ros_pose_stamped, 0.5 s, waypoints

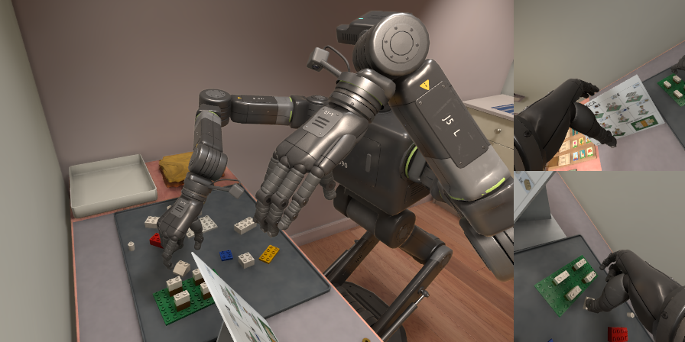R 595 -33 106, 1 -1 -100, 94 35 1, 46, tips 15 4 123, 15 87 122, 7 43 74, -10 40 66, -21 39 59. L 525 259 396, 0 0 -100, -100 0 0, 96, tips 15 12 123, 21 -106 124, 4 -106 125, -13 -107 122, -28 -104 102. Base. Camera 782 545 656, -48 -73 -48, -84 54 2
right_pose: {position: {x: 0.5953, y: -0.0326, z: 0.1055}, orientation: {x: 0.569, y: 0.822, z: -0.001, w: 0.006}}
right_gripper: {position: 0.0461}
right_thumb: {thumb_x: 0.0150, thumb_y: 0.0040, thumb_z: 0.1235}
right_index: {index_x: 0.0152, index_y: 0.0870, index_z: 0.1222}
right_middle: {middle_x: 0.0065, middle_y: 0.0434, middle_z: 0.0739}
right_ring: {ring_x: -0.0096, ring_y: 0.0402, ring_z: 0.0663}
right_little: {little_x: -0.0214, little_y: 0.0385, little_z: 0.0593}
left_pose: {position: {x: 0.5246, y: 0.2590, z: 0.3964}, orientation: {x: 0.706, y: -0.708, z: 0.001, w: 0.001}}
left_gripper: {position: 0.0960}
left_thumb: {thumb_x: 0.0150, thumb_y: 0.0120, thumb_z: 0.1231}
left_index: {index_x: 0.0211, index_y: -0.1057, index_z: 0.1242}
left_middle: {middle_x: 0.0040, middle_y: -0.1062, middle_z: 0.1253}
left_ring: {ring_x: -0.0125, ring_y: -0.1069, ring_z: 0.1215}
left_little: {little_x: -0.0281, little_y: -0.1044, little_z: 0.1022}
base: {forward: 0.0000, left: 0.0000, turn_left: 0.000}

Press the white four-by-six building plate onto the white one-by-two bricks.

right_pose: {position: {x: 0.5532, y: -0.1015, z: 0.1045}, orientation: {x: 0.399, y: 0.917, z: 0.000, w: 0.004}}
right_gripper: {position: 0.0426}
right_thumb: {thumb_x: 0.0150, thumb_y: 0.0074, thumb_z: 0.1179}
right_index: {index_x: 0.0151, index_y: 0.0856, index_z: 0.1192}
right_middle: {middle_x: 0.0065, middle_y: 0.0437, middle_z: 0.0737}
right_ring: {ring_x: -0.0106, ring_y: 0.0402, ring_z: 0.0663}
right_little: {little_x: -0.0214, little_y: 0.0395, little_z: 0.0593}
left_pose: {position: {x: 0.5246, y: 0.2581, z: 0.3967}, orientation: {x: 0.706, y: -0.708, z: 0.000, w: 0.001}}
base: {forward: -0.0001, left: -0.0001, turn_left: 0.000}
